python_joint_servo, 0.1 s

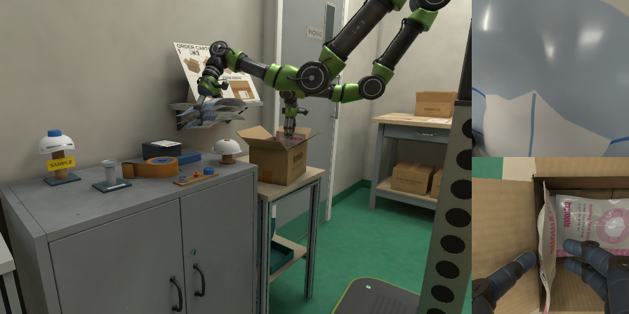R joints -23 22 73 -40 -102 -85, 576 -82 184, 0 0 -100, -21 98 0, 30, tips 0 -24 145, 12 22 147, -12 23 147. L joints 15 32 78 -38 -97 -121, 617 434 307, -9 -1 -100, 8 100 -2, 96, tips 0 57 145, 12 -55 146, -12 -56 146. Torso joints 784. Base. Camera -89 1180 436, 61 -75 -25, -78 -63 -1
right.servo_j([-0.409, 0.387, 1.280, -0.701, -1.773, -1.476])
right.gripper.move(0.030)
right.move_thumb(0.000, -0.024, 0.145)
right.move_index(0.012, 0.022, 0.147)
right.move_middle(-0.012, 0.023, 0.147)
left.servo_j([0.258, 0.561, 1.365, -0.668, -1.701, -2.113])
left.gripper.move(0.096)
left.move_thumb(0.000, 0.057, 0.145)
left.move_index(0.012, -0.055, 0.146)
left.move_middle(-0.012, -0.056, 0.146)
torso.move(0.784)
base.move(0.000, 0.000, 0.000)

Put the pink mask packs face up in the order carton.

right.servo_j([-0.409, 0.388, 1.277, -0.700, -1.770, -1.474])
right.gripper.move(0.025)
right.move_thumb(0.000, -0.021, 0.146)
right.move_index(0.012, 0.018, 0.147)
right.move_middle(-0.012, 0.017, 0.147)
left.servo_j([0.258, 0.561, 1.366, -0.668, -1.702, -2.113])
left.gripper.move(0.081)
left.move_thumb(0.000, 0.053, 0.145)
left.move_index(0.012, -0.052, 0.147)
left.move_middle(-0.012, -0.052, 0.147)
